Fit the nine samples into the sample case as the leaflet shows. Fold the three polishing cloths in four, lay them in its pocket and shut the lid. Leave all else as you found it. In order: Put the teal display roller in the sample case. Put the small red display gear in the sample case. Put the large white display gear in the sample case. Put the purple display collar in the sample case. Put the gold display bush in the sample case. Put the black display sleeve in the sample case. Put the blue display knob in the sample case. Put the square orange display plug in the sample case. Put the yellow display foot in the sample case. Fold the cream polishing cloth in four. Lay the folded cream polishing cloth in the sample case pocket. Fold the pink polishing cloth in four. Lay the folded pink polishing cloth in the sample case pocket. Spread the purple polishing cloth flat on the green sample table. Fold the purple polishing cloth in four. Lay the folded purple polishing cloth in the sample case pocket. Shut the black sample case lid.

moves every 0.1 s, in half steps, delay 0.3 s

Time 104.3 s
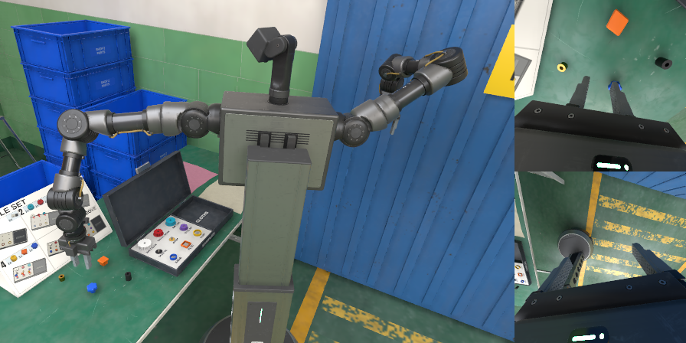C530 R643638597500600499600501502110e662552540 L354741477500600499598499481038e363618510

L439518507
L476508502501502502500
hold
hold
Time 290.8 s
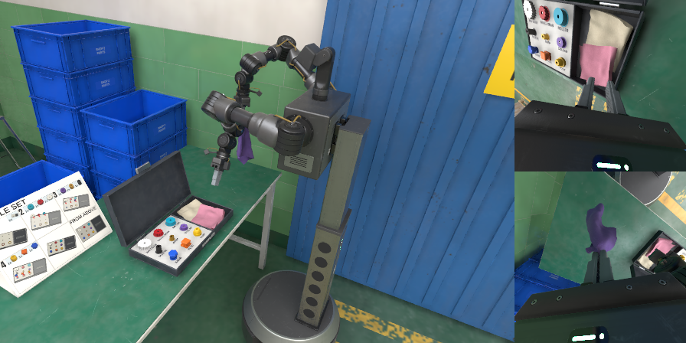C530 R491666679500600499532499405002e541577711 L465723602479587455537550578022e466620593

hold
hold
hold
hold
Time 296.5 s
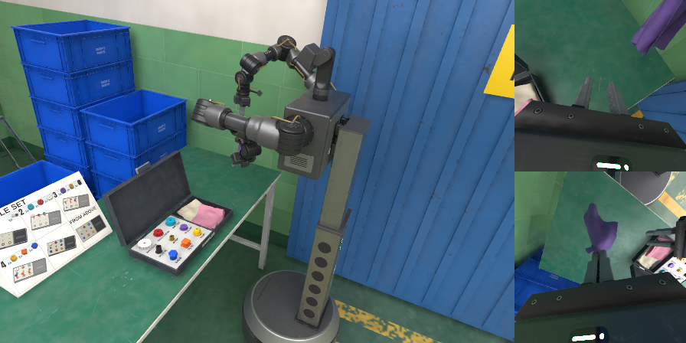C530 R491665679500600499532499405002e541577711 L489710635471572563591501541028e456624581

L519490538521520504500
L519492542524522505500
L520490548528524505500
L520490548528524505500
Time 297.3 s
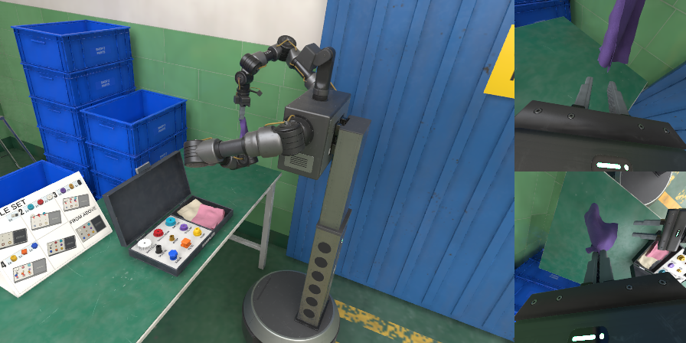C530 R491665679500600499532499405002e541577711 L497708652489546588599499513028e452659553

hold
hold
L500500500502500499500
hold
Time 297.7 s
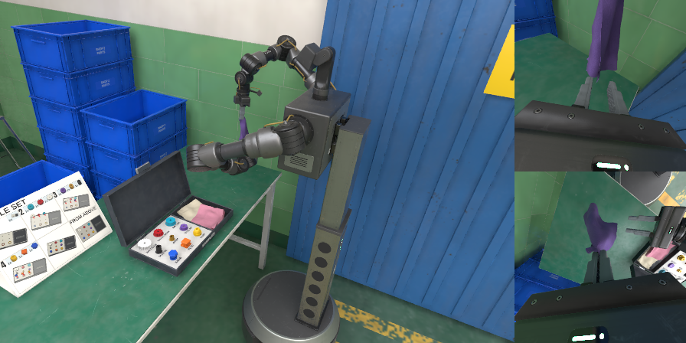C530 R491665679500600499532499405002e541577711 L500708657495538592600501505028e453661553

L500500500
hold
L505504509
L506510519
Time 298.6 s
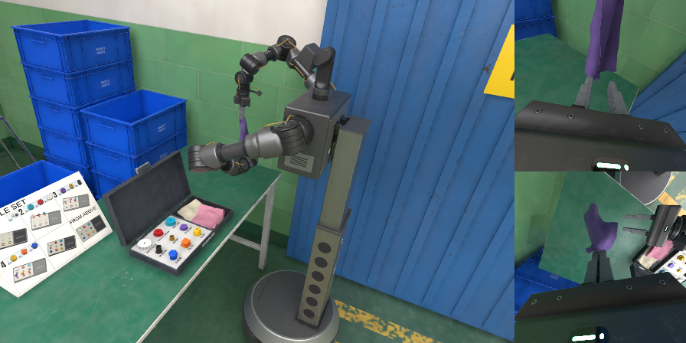C530 R491665678500600499532499405002e541577711 L501710660496537593600500505028e455664557

L499510523
L497510524
L497510524
L500506516
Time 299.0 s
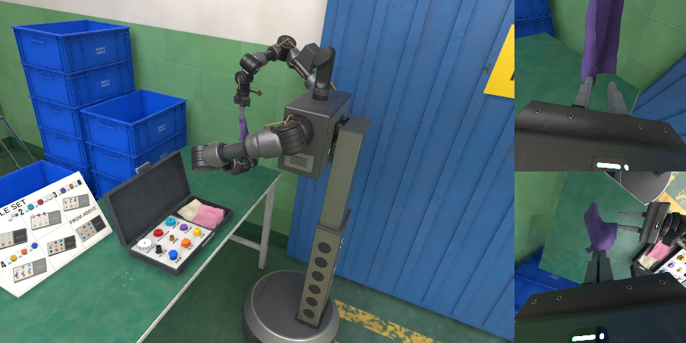C530 R491665678500600499532499405002e541577711 L501712666495537593600500505028e457665561

Le500492512
L500500500
hold
hold
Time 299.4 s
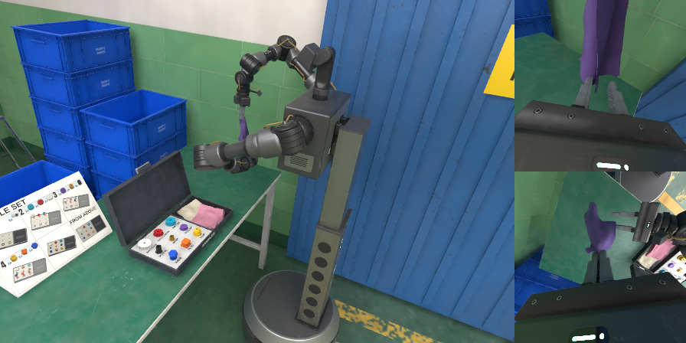C530 R491665679500600499532499405002e541577711 L501714670496537593600500505028e458665564

L500500500500500500472
hold
hold
hold
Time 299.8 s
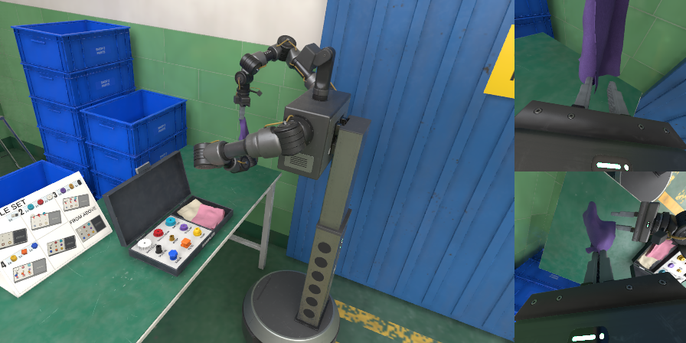C530 R491665678500600499532499405002e541577711 L501714670496537593600500505028e458664564

hold
hold
hold
hold
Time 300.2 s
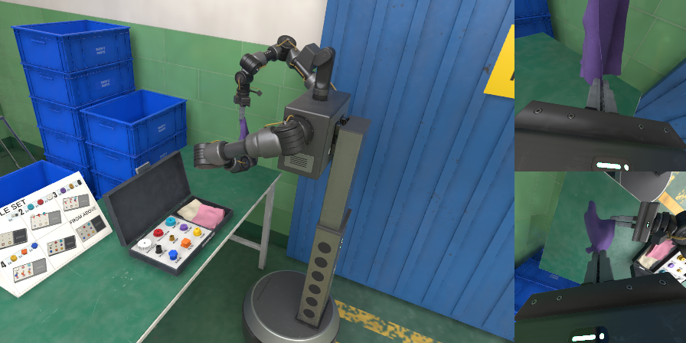C530 R491665679500600499532499405002e541577711 L501714670496537593600500505002e458664564

hold
hold
hold
hold
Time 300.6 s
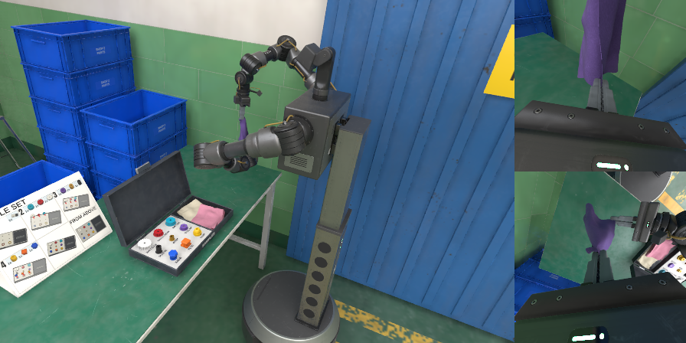C530 R491665679500600499532499405002e541577711 L501714670496537593600500505002e458664564

hold
hold
hold
hold
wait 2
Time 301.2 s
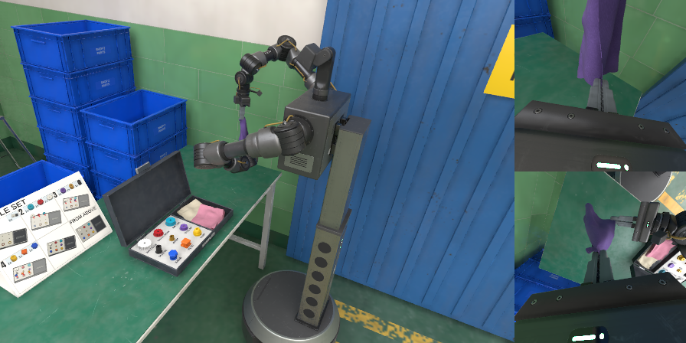C530 R491665679500600499532499405002e541577711 L501714670496537593600500505002e458664564

hold
hold
hold
hold
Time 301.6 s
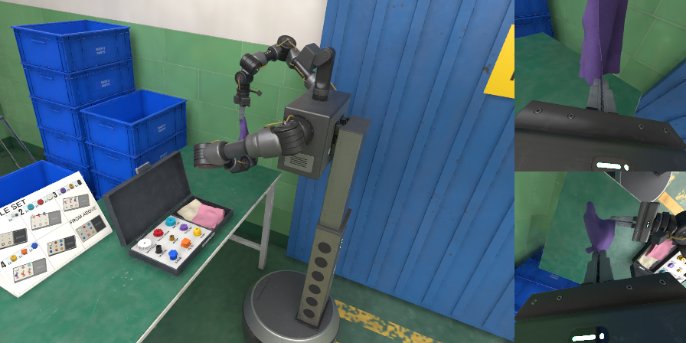C530 R491665679500600499532499405002e541577711 L501714670496537593600500505002e458664564

R502500499500502500500 L500500496498502501500
R511500496500508500500 L500496475489506501500
R518500492500514500500 L498490451481508504500
R524502489500518500500 L496486440475510505500
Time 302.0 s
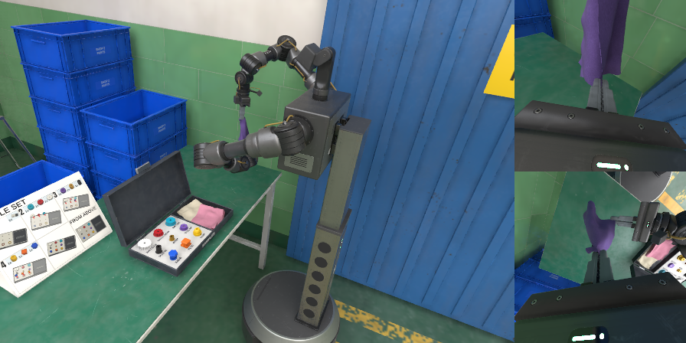C530 R491665678500600499532499405002e541577711 L501714670496538593600500504002e458664564

R525502488500518500500 L496486438473512506500
R527504487500520500500 L496484440473512506500
R526506490500520500500 L495484441473512506500
R525510491499518498500 L497482445473512506500
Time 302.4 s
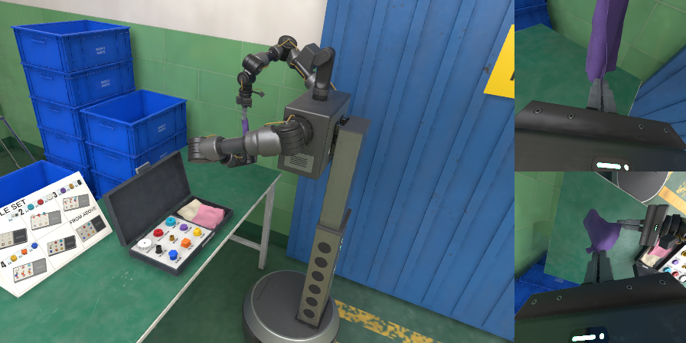C530 R496666677500600500521500402002e543578713 L500712659500551586600503498002e451652560

R525510491499518498500 L495480446472512504500
R525512488500518500500 L496480447472510504500e496394521
R525514488500520500500 L496478447472510507500e502390529
R528516489500518500500 L497478449472512507500e509396529
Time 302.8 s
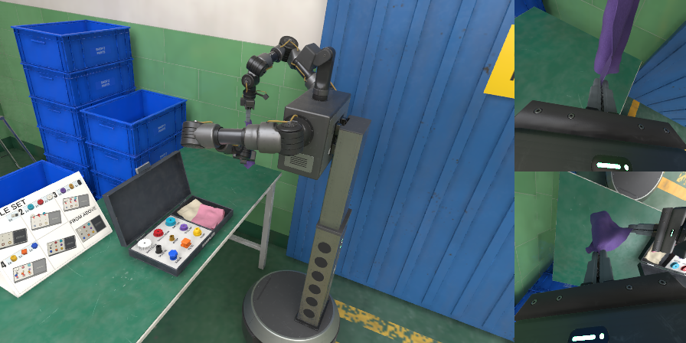C530 R501667675500600499508499400002e544579715 L499708648505565576599506489002e447635560

R526516490500518500500 L497478454472512507500
R526520490500518500500 L496480456472512504500
R524522489500520500500 L497478458473512506500
R525524488500520500500 L499478462473512506500
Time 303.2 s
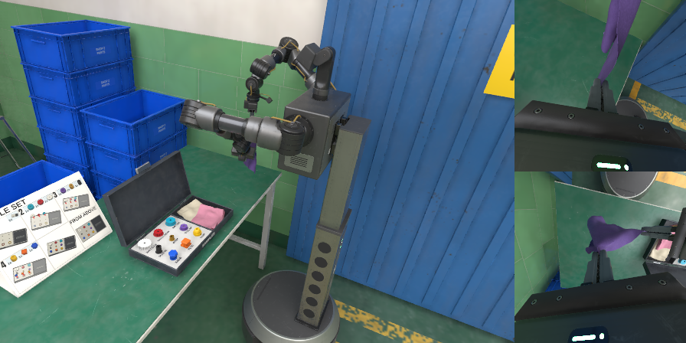C530 R506671672500600500495500400002e544580716 L498704638507578563598507481002e448615564

R525526488499518498500 L500476463472512507500
R526528490499518498500 L502478467472510507500
R526530490500518500500 L501478470473510506500
R526534490500520500500e490512499 L503480473473510506500
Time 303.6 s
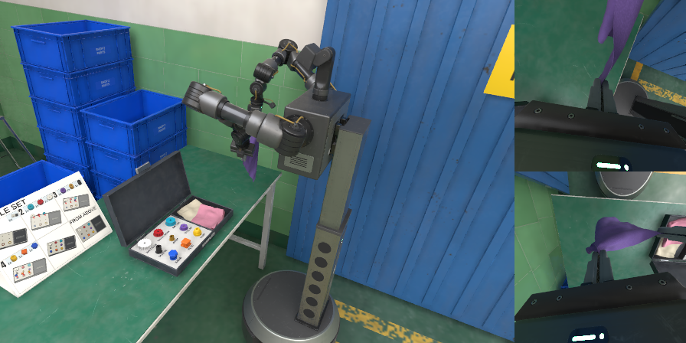C530 R511675670500600500482500402002e544583717 L498700630508588547596506472002e452600567

R524534489500520500500e487514498 L503480476472512504500
R524536489500518500500 L504482479472512504500
R525540488500518500500 L506482483475512505500
R526542490500518500500 L509484488475512505500
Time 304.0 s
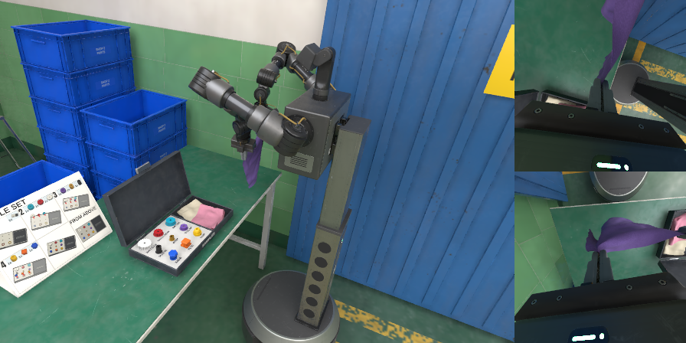C530 R516682668500600500469500405002e542586717 L498695624507595529593504464002e459588572

R525542491500518500500 L508486489475510505500e542466534
R517526493 L506490494484506504500e530478525
L503496496e513490511
hold
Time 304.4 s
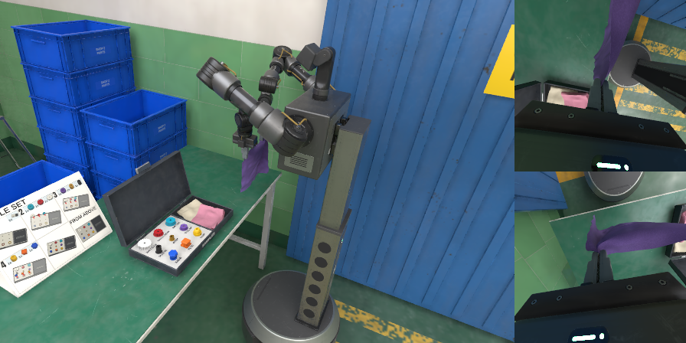C530 R521690666500600500457500410002e538593717 L500692621506599512590500456002e466581578

R499500498
hold
R500500500500502500500
L501500502
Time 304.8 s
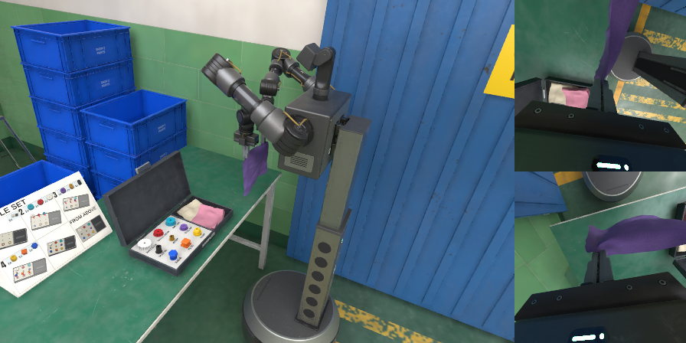C530 R522692666500600500456500410002e537594717 L500692621505599509590500456002e468580579

L501500502
hold
hold
hold
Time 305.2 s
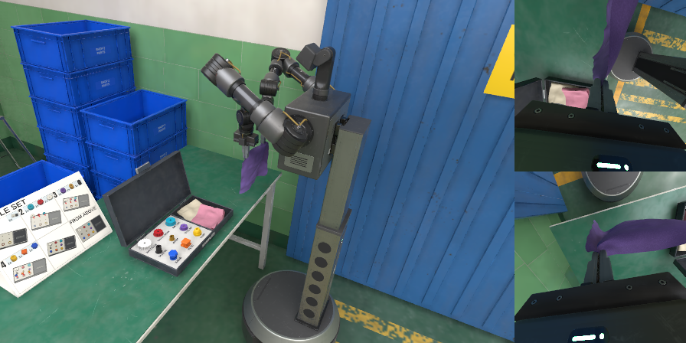C530 R522692666500600500455500411002e537594717 L500692621505599509590500456002e468580579

hold
hold
hold
R500500500 L500500500
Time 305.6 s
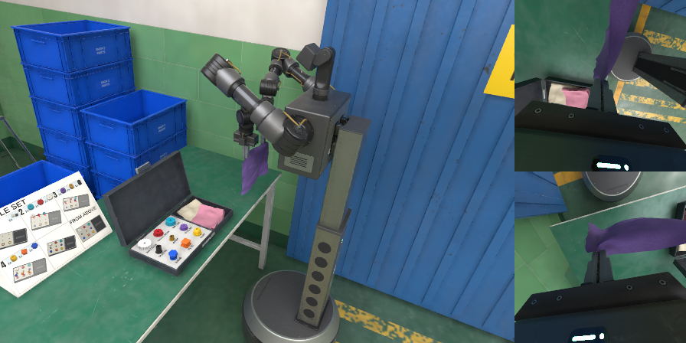C530 R522692666500600500455500411002e537594717 L500692621505599509590500456002e468580579

hold
hold
hold
hold
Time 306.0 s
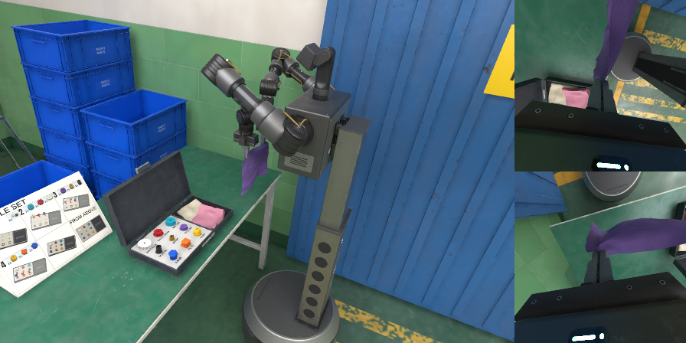C530 R522692666500600500455500411002e537594717 L500692621505599509590500456002e468580579

hold
hold
hold
hold
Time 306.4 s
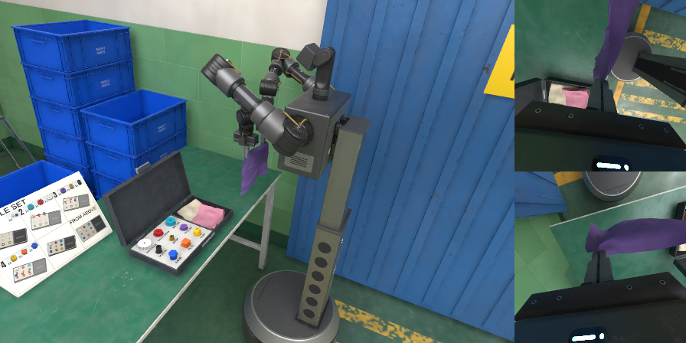C530 R522692666500600500455500411002e537594717 L500692621505599509590500456002e468580579

hold
hold
hold
hold
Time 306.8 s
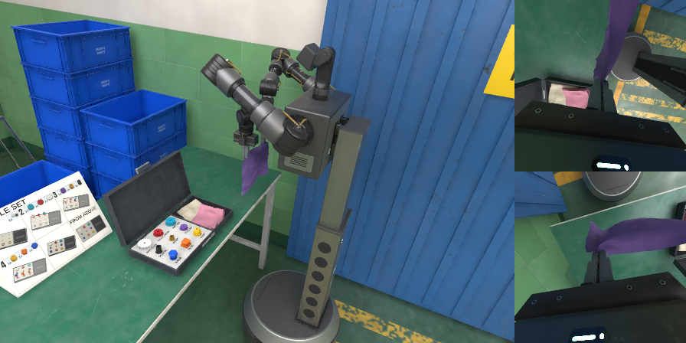C530 R522692666500600500455500411002e537594717 L500692621505599509590500456002e468580579

hold
hold
hold
R503530498 L503512498
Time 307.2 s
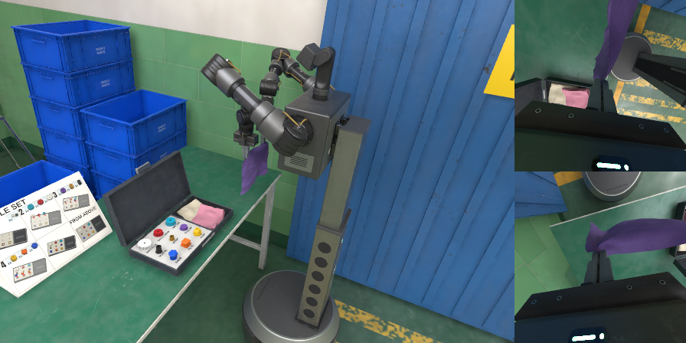C530 R522692666500600500455500411002e537594717 L500692621505599509590500456002e468580579

R505560497 L509526495
R505576497 L509532495
R500570500501498502500 L502530499
R490558506 L490528506
R477542513e496536500 L476528511500502500500
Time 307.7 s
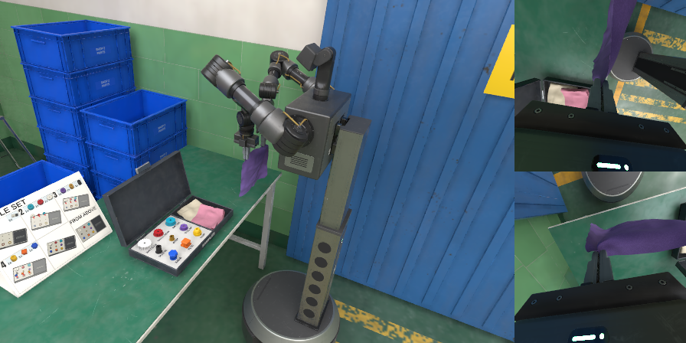C530 R523699665501600500455500411002e534603717 L501695621505599509590500456002e467584581

R468530516e500520504 L468526516
R462530519 L461528520501500502500
R457532522500502500500 L453532522
R452540524 L449540524501500502500
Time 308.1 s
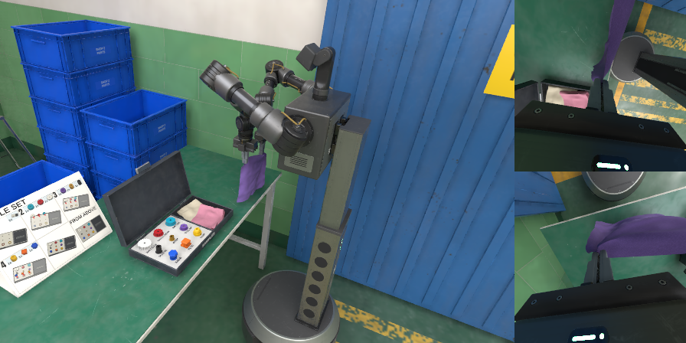C530 R520710667500600500456500410002e532611718 L498701622505599509589500455002e465589582

R452542524 L446548526502500503500
R455546523 L447556527e478564498
R455548523 L446560526502500503500e482568501
R454550521 L446560526e483570498
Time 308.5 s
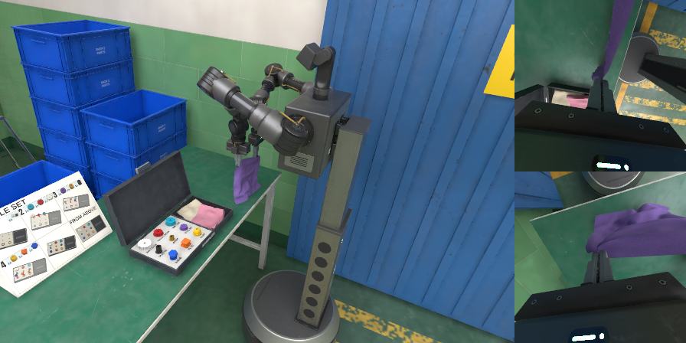C530 R511717671500600500455500411002e532617718 L489708627504599509589501455002e462596583

R454548521 L447558527502500503500e485572497
R457548522 L447560527502500503500e487574498
R457548522 L446560526e494574501
R457548522 L446560526502500503500e497570504
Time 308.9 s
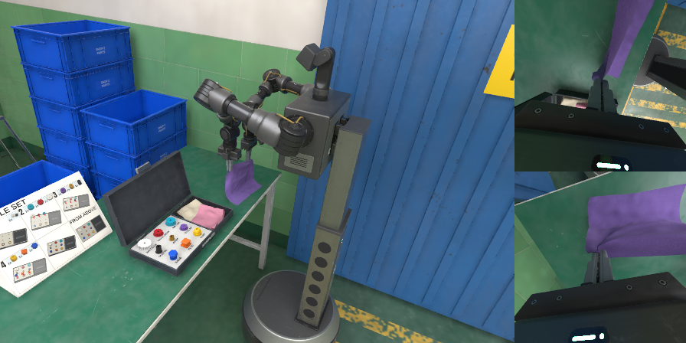C530 R502727676501600500455500410002e530624717 L478720632502599510589502455002e458611583

R457548522 L447560527e504570507
R455548523 L447560527502500503500e508570507
R455550523 L447562527502502503500e515566510
R456548520 L446558526e518566513
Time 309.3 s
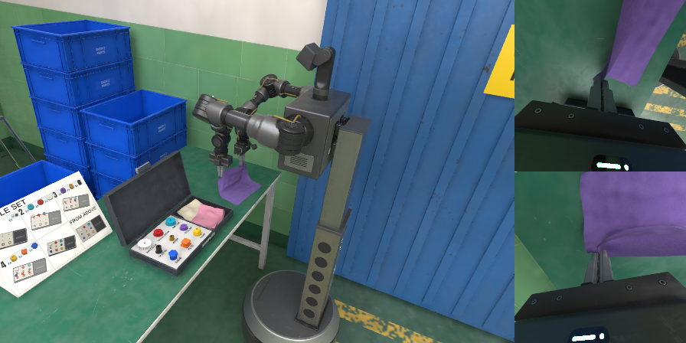C530 R493737680500600500455500410002e527631714 L467732638501599511589504455002e458625583

R456548520 L447560527502500503500e527570515
R457548522 L447558527e535576522
R456548524 L447562527502500503500e551582529
R457546522 L450558525502500503500e564580540
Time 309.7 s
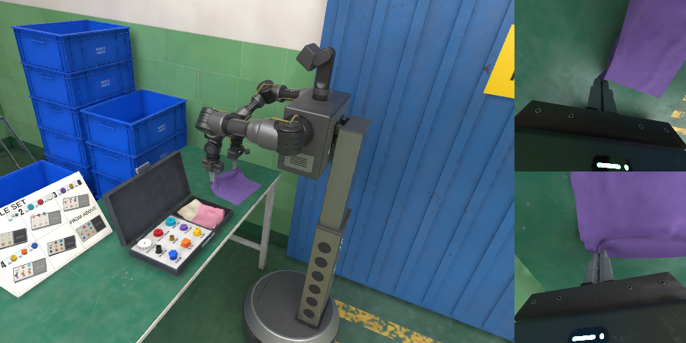C530 R484747684500600500455500410002e523638708 L456745643500599512589506455002e462640586

R473536513 L467538518502500503500e553552530
R489526504 L483514511e532528516
R498512501
L502500499
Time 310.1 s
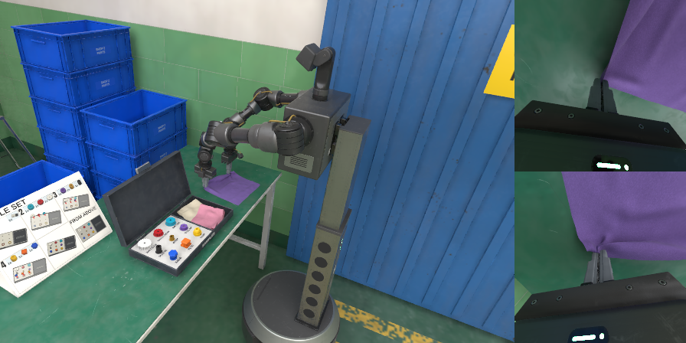C530 R475757689500600500455500410002e519646701 L446757648498599512589507455002e473654593

hold
hold
hold
R492498507
